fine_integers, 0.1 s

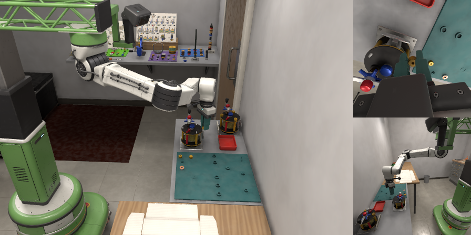R 818 132 139, 0 0 -100, 56 -83 0, 17. Base. Camera 784 -1064 897, -8 86 -51, 99 10 1
81779,13248,13894,-30048,-9155,-48,1654,0,0,0

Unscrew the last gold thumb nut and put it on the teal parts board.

81885,7775,13546,-30075,-9164,-11,0,-5,-1,0
